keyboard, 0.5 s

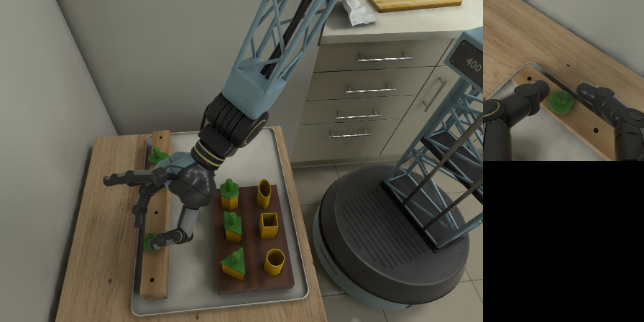R -165 576 248, -60 64 -48, -66 -5 75, 33, tips 0 -29 176, 30 124 157, 0 27 178, -30 125 157. Camera 709, 2 81 58, 100 -2 0

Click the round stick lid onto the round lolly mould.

> f29 s1 x11 thumb 0 4 0 middle 0 -7 0
